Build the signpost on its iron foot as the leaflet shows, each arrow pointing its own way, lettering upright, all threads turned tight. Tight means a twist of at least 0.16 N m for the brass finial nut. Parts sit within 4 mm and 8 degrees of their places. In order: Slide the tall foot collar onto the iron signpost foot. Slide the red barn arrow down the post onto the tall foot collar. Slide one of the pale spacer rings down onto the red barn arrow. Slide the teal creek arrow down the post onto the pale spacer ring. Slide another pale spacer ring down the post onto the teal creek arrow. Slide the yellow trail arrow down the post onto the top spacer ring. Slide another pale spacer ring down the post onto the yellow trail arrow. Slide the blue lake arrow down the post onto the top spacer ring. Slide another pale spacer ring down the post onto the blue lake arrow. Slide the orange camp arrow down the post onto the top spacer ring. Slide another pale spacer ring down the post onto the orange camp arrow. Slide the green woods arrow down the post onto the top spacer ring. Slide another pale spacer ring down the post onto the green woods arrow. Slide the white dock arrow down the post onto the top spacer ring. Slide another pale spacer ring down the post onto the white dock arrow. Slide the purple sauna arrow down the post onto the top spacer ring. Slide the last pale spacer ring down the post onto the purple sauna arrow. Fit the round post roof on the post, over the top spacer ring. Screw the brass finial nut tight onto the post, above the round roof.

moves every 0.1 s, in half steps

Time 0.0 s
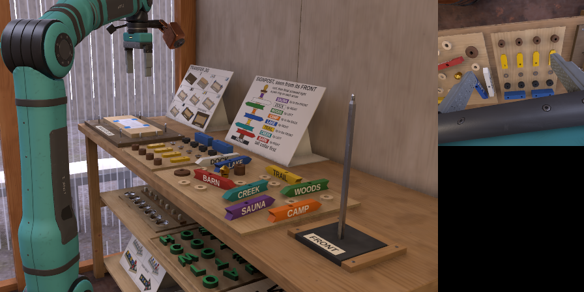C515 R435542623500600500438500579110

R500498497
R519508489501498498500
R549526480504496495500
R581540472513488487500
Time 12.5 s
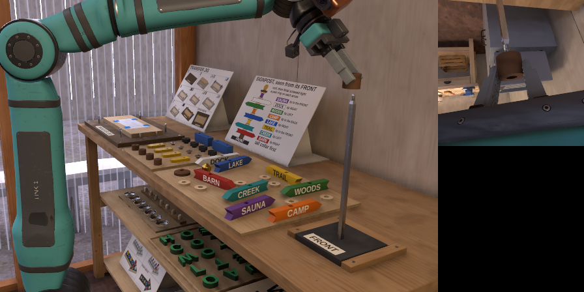C515 R568528480553574459561500580032

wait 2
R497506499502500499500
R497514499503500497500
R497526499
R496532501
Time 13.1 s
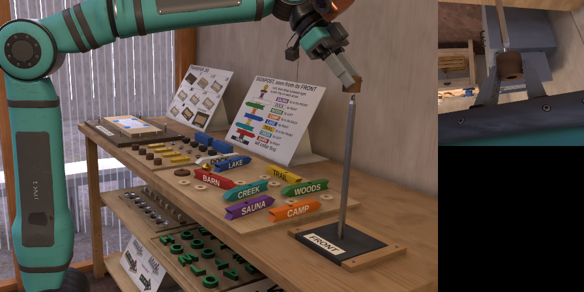C515 R568530479554574460561499580032

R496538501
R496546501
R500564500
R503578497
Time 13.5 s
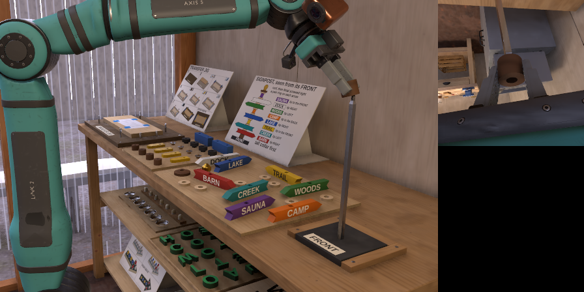C515 R567534480556572459561498580032

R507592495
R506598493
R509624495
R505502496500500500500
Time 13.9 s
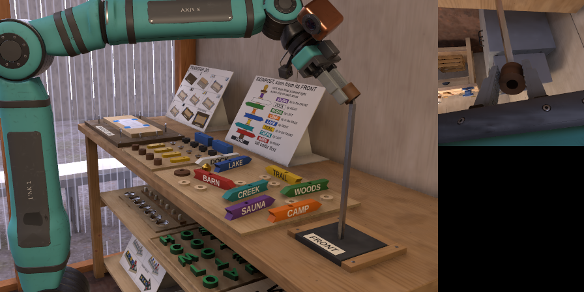C515 R566538481557571459560497580032

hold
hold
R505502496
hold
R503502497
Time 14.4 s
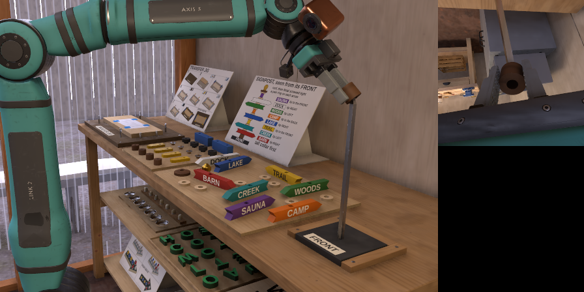C515 R566538481557571459561498580032

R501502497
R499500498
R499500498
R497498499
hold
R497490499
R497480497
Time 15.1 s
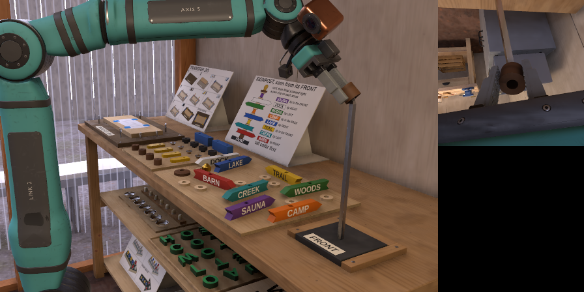C515 R566538481557571459560498580032

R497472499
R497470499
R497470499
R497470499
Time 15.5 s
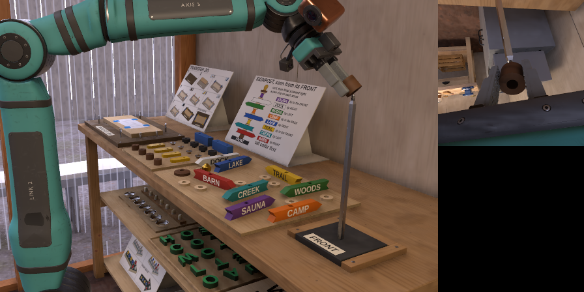C515 R566534481557571459560497580032

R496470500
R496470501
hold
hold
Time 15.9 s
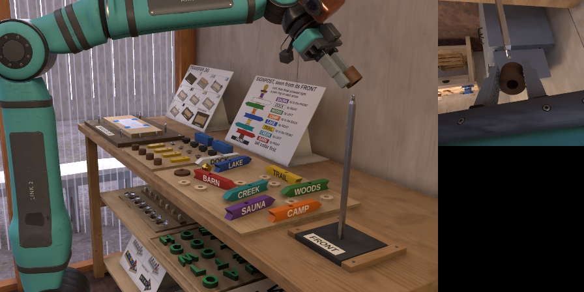C515 R566530481557571459560497580032

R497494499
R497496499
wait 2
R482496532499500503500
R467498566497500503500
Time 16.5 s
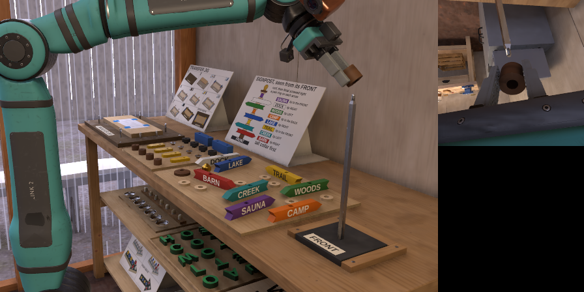C515 R566529481557571459560498580032

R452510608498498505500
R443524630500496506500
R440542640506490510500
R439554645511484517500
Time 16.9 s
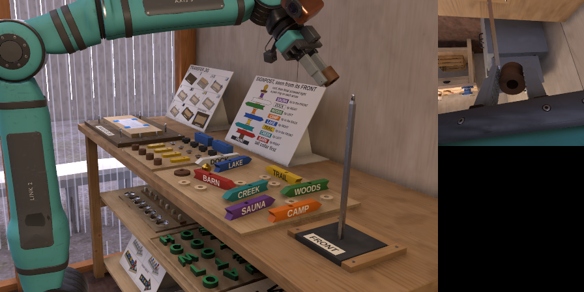C515 R558532500555573459559500581032

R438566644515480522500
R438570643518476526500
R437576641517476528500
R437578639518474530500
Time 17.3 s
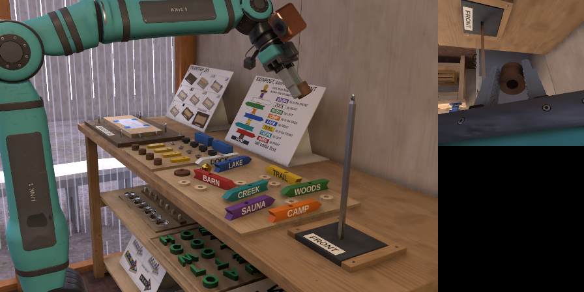C515 R549542521551581470550501586032

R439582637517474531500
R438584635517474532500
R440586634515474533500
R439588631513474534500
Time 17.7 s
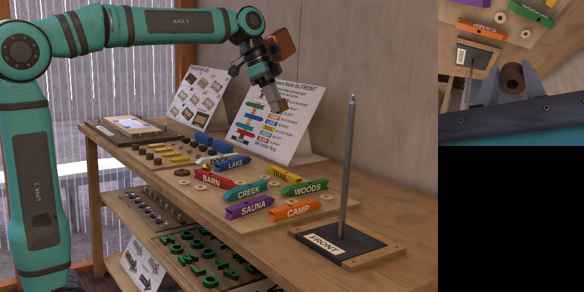C515 R538557546538591485536500593032

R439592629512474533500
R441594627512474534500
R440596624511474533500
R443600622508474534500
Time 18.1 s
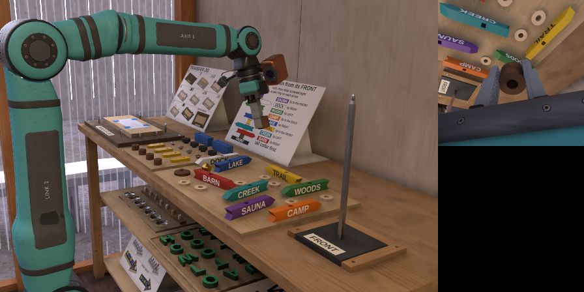C515 R529573567522597494522501598032

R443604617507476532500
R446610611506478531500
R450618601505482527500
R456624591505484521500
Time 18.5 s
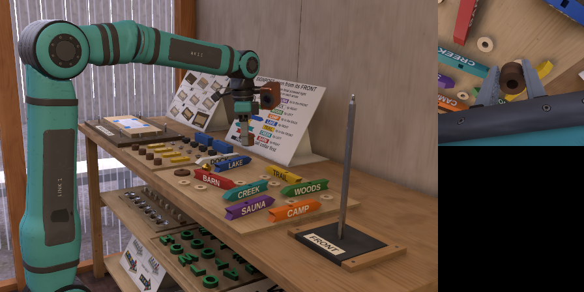C515 R520591586505600499509501600032

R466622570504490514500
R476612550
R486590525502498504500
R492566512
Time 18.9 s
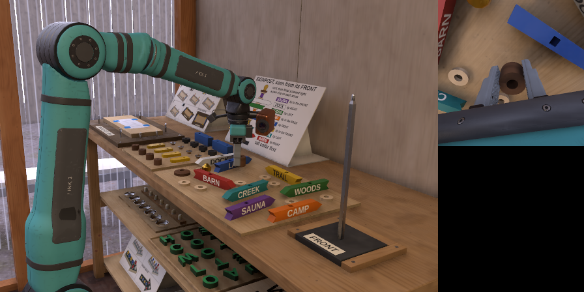C515 R515608595500600500505500600032

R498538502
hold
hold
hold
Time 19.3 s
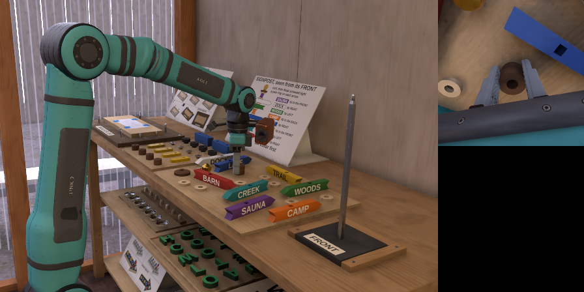C515 R515615596499600500504500600032

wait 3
R500498498
hold
hold
R500498498500500500528
hold
hold
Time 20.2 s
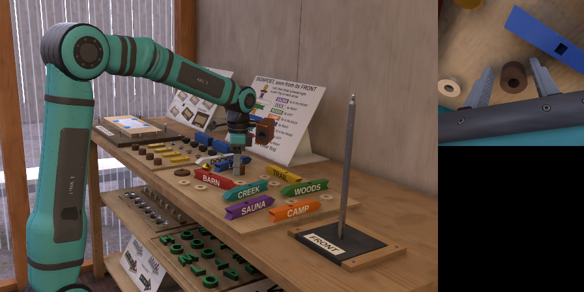C515 R515615596499600500504500600060

hold
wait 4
R504496498499500472500
R510496498497500444500
R514492499496500420500
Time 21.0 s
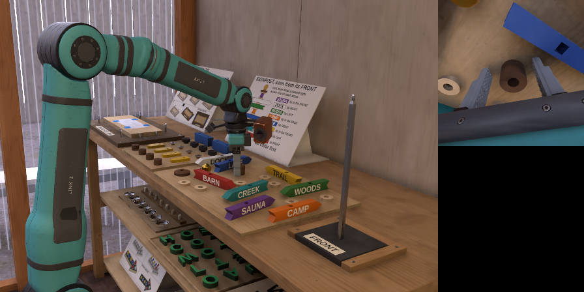C515 R516615596510599499505500600060

R513488499496500413500
R516486499498500413500
R513484501499498418500
R508488503500498439500
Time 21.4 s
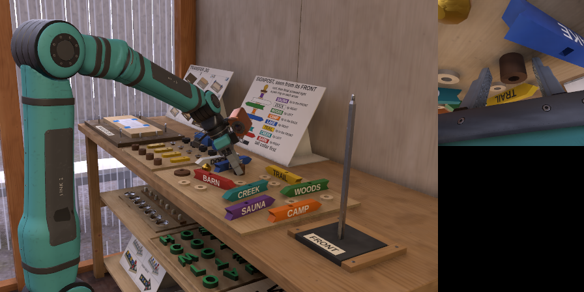C515 R519614595555583497505501600060

hold
hold
hold
hold
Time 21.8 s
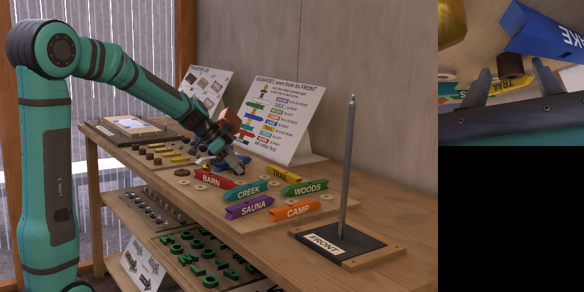C515 R519613596567574497504500600060

R499496498500500500460
R500496498500500500460
R500498498500500500460
R500498498500500500465
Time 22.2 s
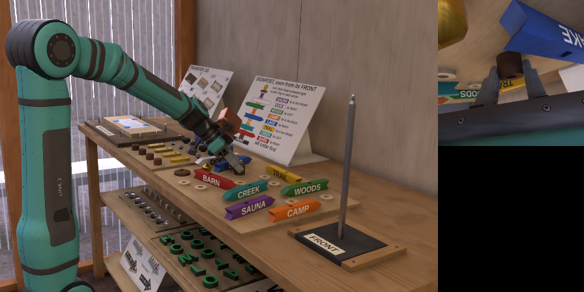C515 R519613596567574497504500600032

R499496498
R499474494
R503446486
R512412468
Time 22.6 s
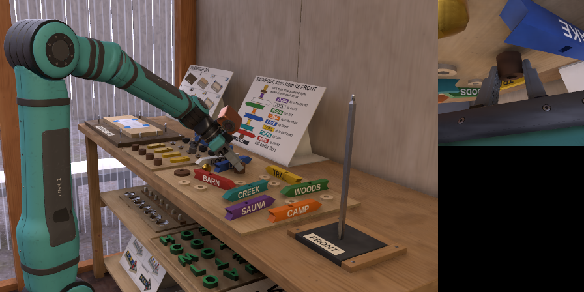C515 R519610595567574497504500600032

R522388448500502500500
R532378425500506500500
R540376409500512498500
R542384395500516498500
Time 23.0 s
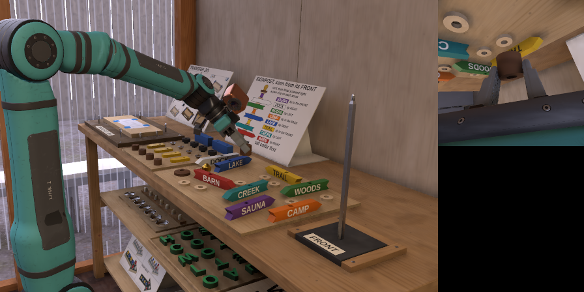C515 R524592585566575496507500600032

R546388387500520498500
R546394383498522500500
R548398380498524500500
R550402378498526500500
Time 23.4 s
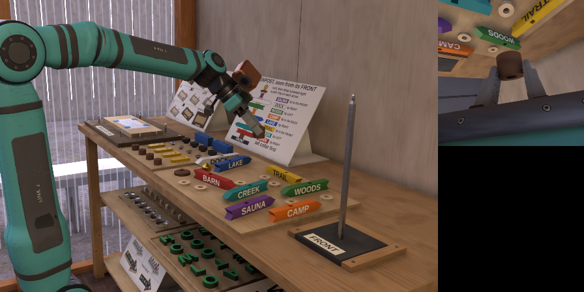C515 R532574567565575488518500598032

R550404374498526498500
R552408371498526498500
R551410369498526498500
R552412369498526498500
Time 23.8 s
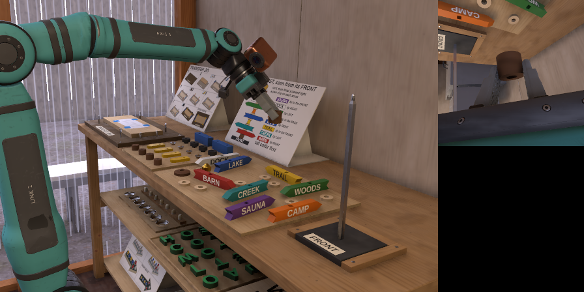C515 R539561549564575480530500595032

R552414368498526498500
R553418367500526498500
R553420367500526500500
R554422364498526500500
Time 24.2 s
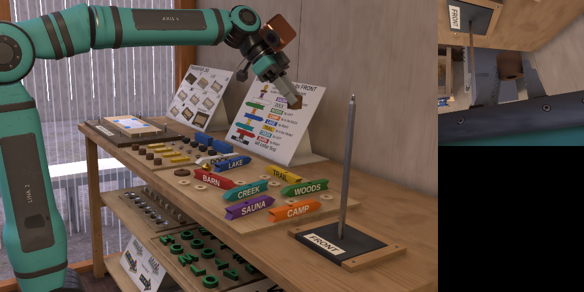C515 R548547527560575472543499590032

R554424364498524498500
R556430363498522498500
R557434361498522499500
R555442361498518499500
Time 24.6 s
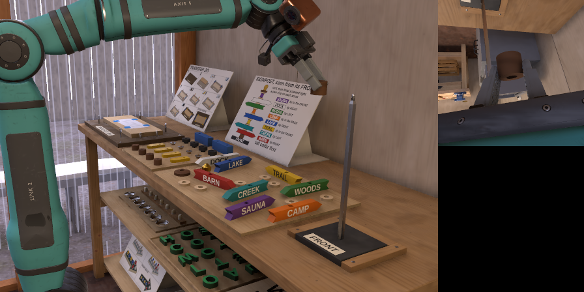C515 R557535505556575464554500584032

R556454366497512499500
R549472381
R540486402499504498500
R525496437
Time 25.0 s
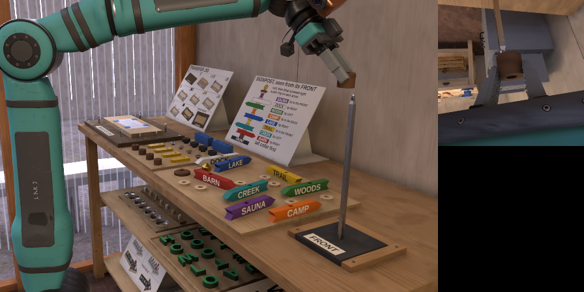C515 R566528484553575461560500580032

R511498468
hold
hold
hold
hold
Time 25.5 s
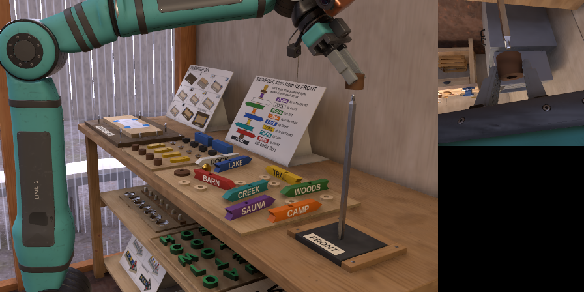C515 R569528478553574460560500580032

hold
R496498501
hold
hold
R496498501
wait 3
R496504501
R497514503499500498500
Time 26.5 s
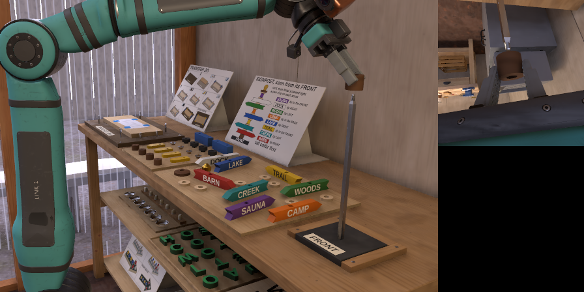C515 R569529478553574460560500580032

R497526503
R496532501
R496536500
R496540500
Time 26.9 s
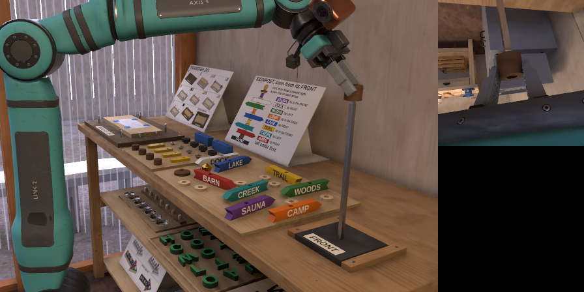C515 R569534478554574460560500580032

R496548501
R496558501
R496566501
R496572500
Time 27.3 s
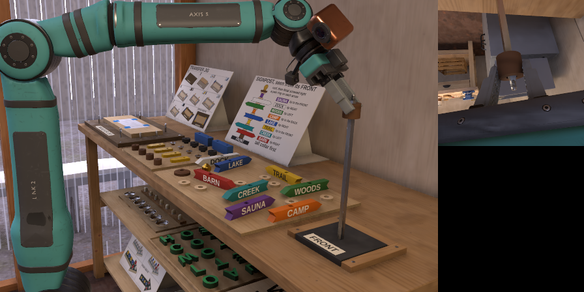C515 R569545479554574459560499580032

R496580500
R496586500
R496594501
R496600501
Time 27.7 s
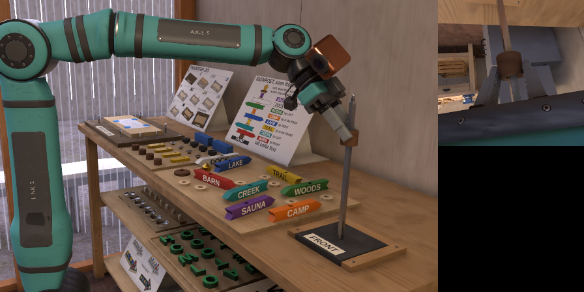C515 R569559478554574460560499580032

R496606501
R496612500
R496620500
R496626500
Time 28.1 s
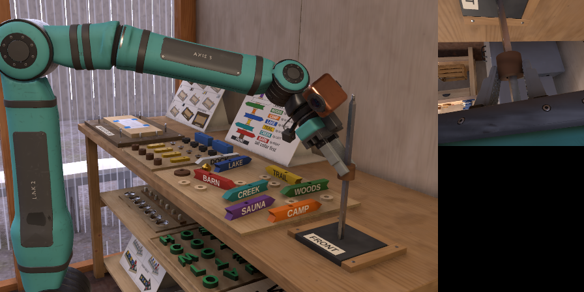C515 R569579478554573460560499580032

R496632501
R496632501
R496622501
R496608500
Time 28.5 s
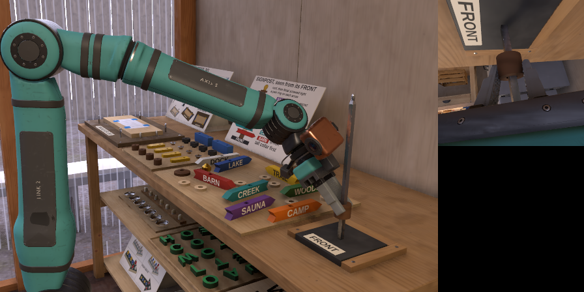C515 R569598479554574459560500580032

R497586499
R497562499
R498534501
R496514501
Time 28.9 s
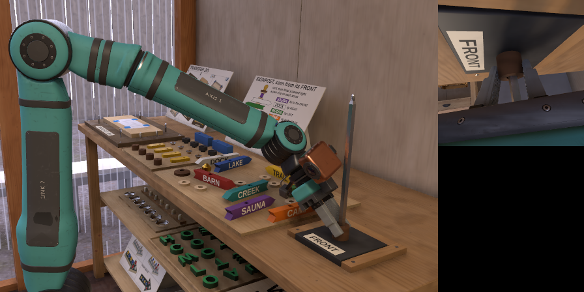C515 R569611478554574460560500580032

hold
hold
R498498501500500500526
hold
hold
